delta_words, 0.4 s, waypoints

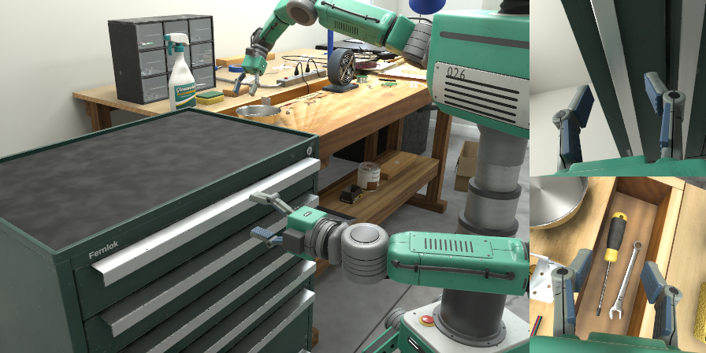R -77 367 1665, -34 77 -54, -84 0 54, 58. L -16 399 772, -79 0 62, 0 100 0, 60. Base. Camera 465, 0 39 92, 100 1 0

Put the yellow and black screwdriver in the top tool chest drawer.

R left 1 down 1 away 1 tipaway 0 L left 49 up 1 away 40 tipaway 0 close 30 B500500500
